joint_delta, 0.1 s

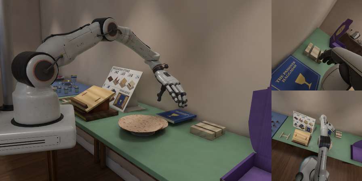R joints -33 57 57 -69 94 88, 734 262 116, 5 -5 -100, 36 -93 7, 136, tips 21 -29 167, 30 162 168, 6 163 170, -17 163 164, -40 160 137. Torso joints 530. Base. Camera 169 -770 419, 31 93 -20, 95 -31 4

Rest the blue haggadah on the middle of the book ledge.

R513537442511495502500t500499499i500500500m500501500l500500500 B500500500
